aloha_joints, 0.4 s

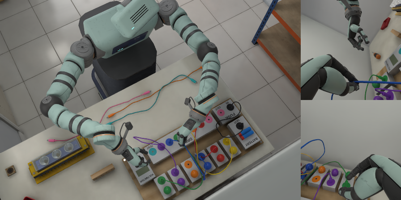R joints 110 75 -63 81 115 -66 76, 712 -216 1023, 11 62 -78, 98 -17 0, 10, tips 13 23 105, 13 55 105, 6 36 63. L joints 114 31 -50 52 113 -57 -22, 738 -77 1028, 41 -35 -84, -21 86 -46, 0, tips 11 -34 104, 15 -40 104, 5 -37 56. Torso joints 84. Base. Camera 945 -320 2180, -34 19 -92, 50 86 -1
[1.995, 0.546, -0.873, 0.914, 1.978, -0.995, -0.381, 0.00, 0.011, -0.034, 0.104, 0.015, -0.040, 0.104, 0.005, -0.037, 0.056, 1.925, 1.318, -1.100, 1.417, 2.002, -1.158, 1.323, 0.13, 0.013, 0.023, 0.105, 0.013, 0.055, 0.105, 0.006, 0.036, 0.063, 0.084, 0.000, 0.000, 0.000]

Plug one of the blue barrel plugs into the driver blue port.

[2.089, 0.614, -0.914, 0.959, 1.926, -1.037, -0.140, 0.01, 0.014, -0.046, 0.100, 0.016, -0.029, 0.100, 0.005, -0.037, 0.054, 1.925, 1.318, -1.100, 1.418, 2.002, -1.158, 1.323, 0.13, 0.013, 0.023, 0.105, 0.013, 0.056, 0.105, 0.006, 0.036, 0.063, 0.084, 0.000, 0.000, 0.000]
